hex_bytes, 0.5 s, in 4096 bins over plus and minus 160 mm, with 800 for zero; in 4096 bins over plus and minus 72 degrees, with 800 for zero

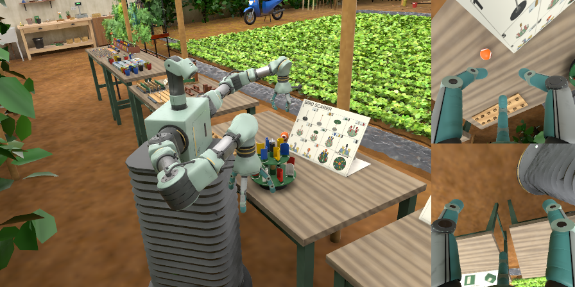R 51 664 1019, 1 100 0, 30 0 96, 142, tips 0 -82 147, 71 41 147, -71 41 147. L 314 706 1925, 0 100 0, 36 0 -93, 63, tips 0 40 147, 34 -20 146, -34 -20 146. Base. Camera 942, -4 42 91, 100 9 0

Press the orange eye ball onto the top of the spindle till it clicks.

8008008008008008000008008008008008008008008008009A361ABD07FF7FA66B8DA800800800800800800800800800800800800
